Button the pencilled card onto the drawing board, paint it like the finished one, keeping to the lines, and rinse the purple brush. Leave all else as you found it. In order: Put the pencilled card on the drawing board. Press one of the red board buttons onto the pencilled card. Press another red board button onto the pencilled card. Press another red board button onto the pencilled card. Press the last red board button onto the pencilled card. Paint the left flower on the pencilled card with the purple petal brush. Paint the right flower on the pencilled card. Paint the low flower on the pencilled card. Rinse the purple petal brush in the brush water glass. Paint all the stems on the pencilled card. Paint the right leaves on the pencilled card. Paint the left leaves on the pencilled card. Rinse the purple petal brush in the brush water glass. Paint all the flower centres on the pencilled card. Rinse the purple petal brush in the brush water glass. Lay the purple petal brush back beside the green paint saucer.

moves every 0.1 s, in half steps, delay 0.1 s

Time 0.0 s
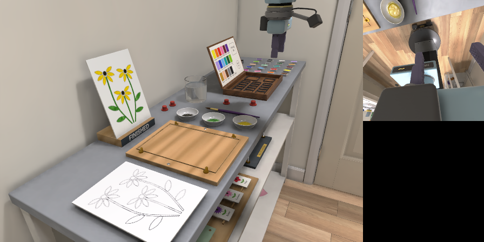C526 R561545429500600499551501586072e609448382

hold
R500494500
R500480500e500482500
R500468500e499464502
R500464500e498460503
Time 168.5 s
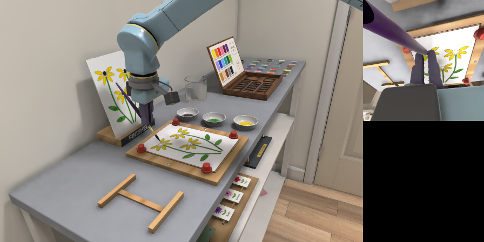C526 R473574394494600505551499586007e547487374

R498510499
R497510501
R502510501
R504506500
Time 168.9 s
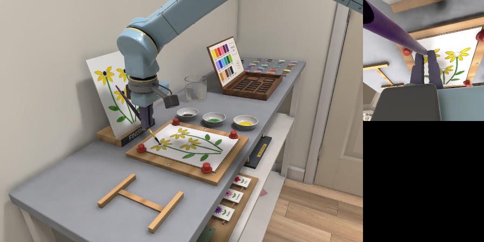C526 R473576394494600505551499586007e547489374

R504502505
R500502507
R494502506
R490500501
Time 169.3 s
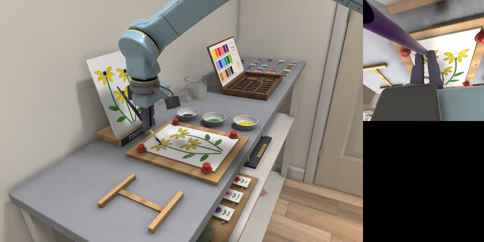C526 R473577395494600505551499586007e547489374

R489500495
R492500490
R497500491
R500498496
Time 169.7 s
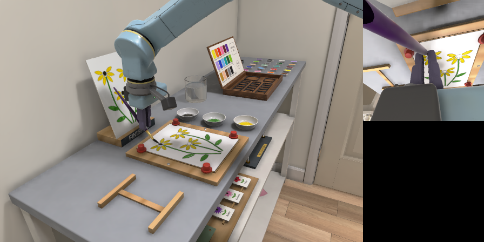C526 R471577394495600505551499586007e546490374

R509498501
R517498504
R516494505
R512488508
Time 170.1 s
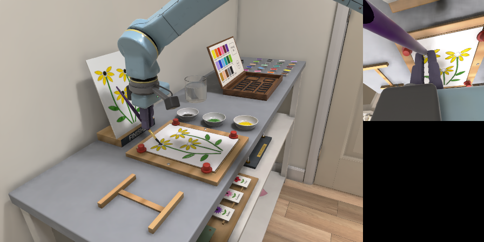C526 R474576394494600505551499586007e547489374

R523486527
R541490548
R549498560
R545506555
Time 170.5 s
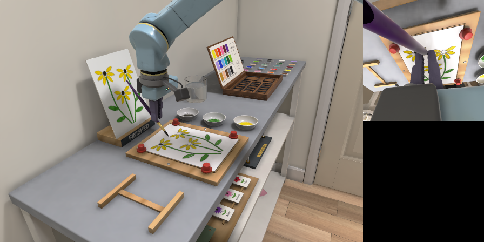C526 R481574403494600505551499586007e551482379

R526510534
R508510513
R500510500
R503506502
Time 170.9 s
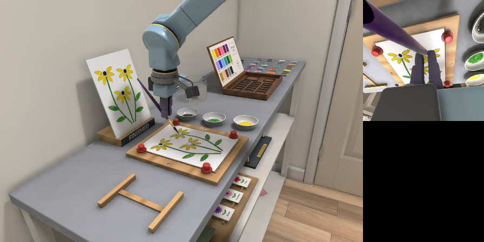C526 R485576407494600505551499586007e552482382

R504502505
R503500507
R497500505
R489500502
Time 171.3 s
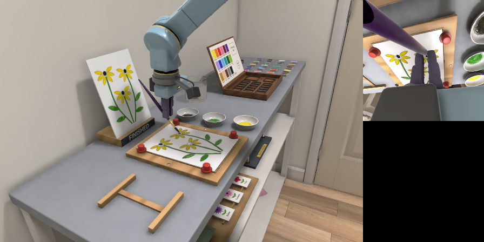C526 R485577408494600505551499586007e552482382

R486500496
R490500489
R497500491
R500500496
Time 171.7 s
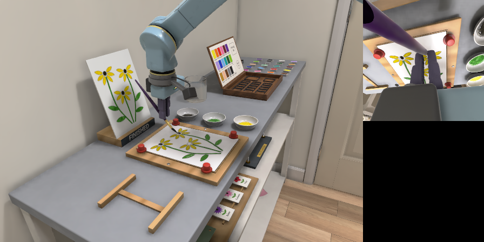C526 R483577407494600505551499586007e551483382

R509502501
R517500504
R517492504
R511486498
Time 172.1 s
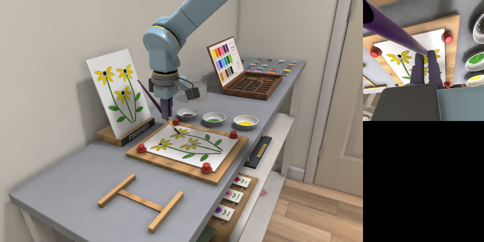C526 R485576407494600505551499586007e553481382

R515486474
R519492448
R522498433
R522506436
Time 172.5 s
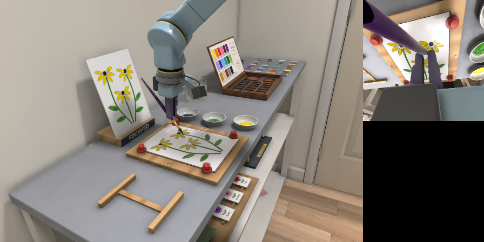C526 R489574400494600505551499586007e555477378

R512510460
R503510485
R500510500
R504506500
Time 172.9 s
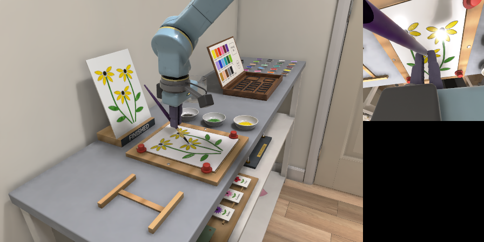C526 R491576393494600505551499586007e556475373

R505502503
R502500508
R496500509
R491500503
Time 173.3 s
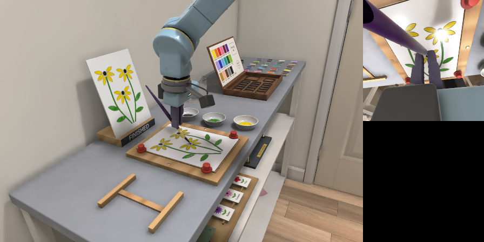C526 R492577394494600505551499586007e556475374

R489500495
R490500489
R494502491
R499500494
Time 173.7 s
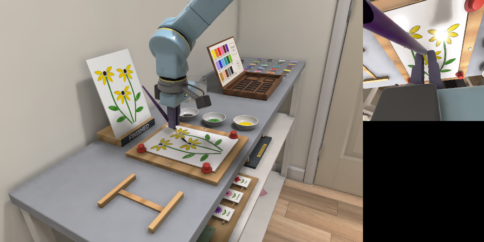C526 R490577393494600505551499586007e555476373

R507500500
R515498503
R514494504
R509488504
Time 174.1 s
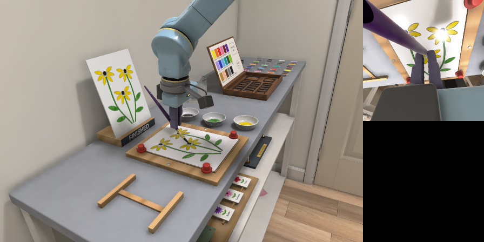C526 R492576393494600505551499586007e556474373

R506490502
hold
R500500500
hold
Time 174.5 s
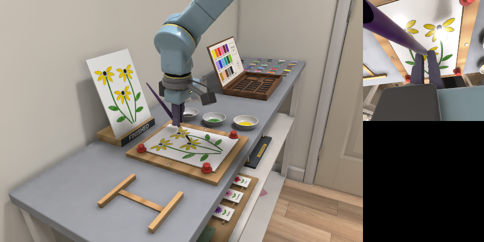C526 R493575393494600505551499586007e557473373

R500498500
R501490503
R501478506
R507464522506502506500
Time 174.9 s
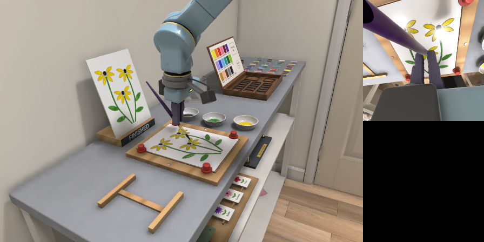C526 R493572394494600505551499586007e558472373

R515452543511504512500
R523444567514504519500
R529448588518506524500
R533452600523508527500
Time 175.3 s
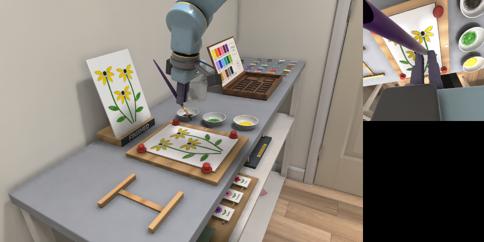C526 R496563405484598513553497584007e564466374

R535456604524508530500
R535460604524508530500
R537466608523508531500
R536474607523508531500
